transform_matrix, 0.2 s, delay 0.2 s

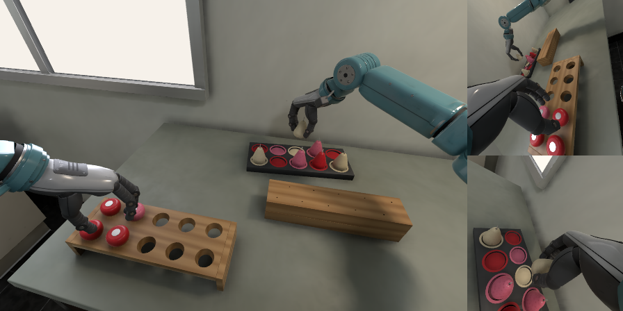R 677 -369 100, 0 0 -100, 98 21 0, 32, tips 14 21 124, 21 67 126, 4 69 125. L 482 120 112, 0 0 -100, -27 96 0, 45, tips 16 -16 125, 24 -76 125, 7 -77 125. Base. Head -16 38. Camera 190 -24 442, 76 -22 -61, -28 -96 0
right matrix: -0.206 0.978 0.003 0.677 0.978 0.206 0.001 -0.369 0.001 0.003 -1.000 0.100; gripper: 0.032; thumb: 0.014 0.021 0.124; index: 0.021 0.067 0.126; middle: 0.004 0.069 0.125
left matrix: -0.962 -0.273 0.002 0.482 -0.273 0.962 0.002 0.120 -0.003 0.001 -1.000 0.112; gripper: 0.045; thumb: 0.016 -0.016 0.125; index: 0.024 -0.076 0.125; middle: 0.007 -0.077 0.125
base: 0.000 0.000 0.000
head: -0.281 0.662

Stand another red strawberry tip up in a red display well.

right matrix: -0.206 0.979 0.002 0.677 0.979 0.206 0.002 -0.367 0.002 0.002 -1.000 0.047; gripper: 0.017; thumb: 0.016 0.038 0.121; index: 0.021 0.058 0.122; middle: 0.004 0.063 0.124
left matrix: -0.962 -0.274 0.003 0.483 -0.274 0.962 0.001 0.121 -0.004 0.000 -1.000 0.071; index: 0.024 -0.077 0.125
head: -0.283 0.660
